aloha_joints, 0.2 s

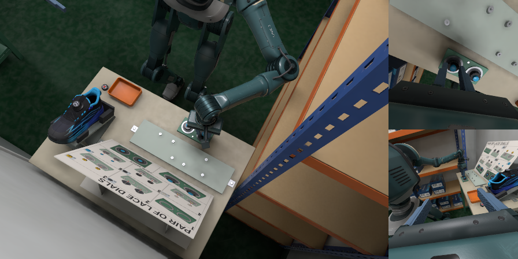R joints 1 48 25 121 -50 88 -50, 325 -237 247, 6 97 -22, 100 -6 2, 110. L joints 46 56 -42 99 -112 101 46, 459 344 41, 1 0 -100, 26 -97 0, 27. Torso joints 387. Base. Camera 778 473 1015, -30 -16 -94, -50 87 1
[0.805, 0.974, -0.736, 1.723, -1.953, 1.771, 0.797, 0.25, 0.025, 0.837, 0.436, 2.109, -0.871, 1.527, -0.872, 1.00, 0.387, 0.000, 0.000, 0.000]

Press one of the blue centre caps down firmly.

[0.803, 0.974, -0.737, 1.722, -1.954, 1.770, 0.797, 0.06, 0.025, 0.836, 0.436, 2.109, -0.871, 1.528, -0.873, 1.00, 0.387, 0.000, 0.000, 0.000]
